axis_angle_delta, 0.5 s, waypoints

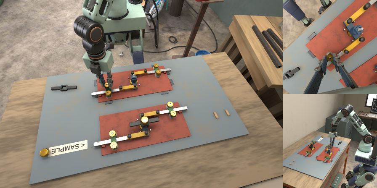R 448 -100 67, 0 0 -100, 41 91 1, 23. Base. Camera 863 -27 615, -51 12 -85, 20 98 2

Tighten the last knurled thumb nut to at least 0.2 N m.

position: 0.1 -0.1 0.1; rotation: -0.02 0.00 -1.00 18.0; gripper: 1.3
base: 0.0 -0.1 0.0
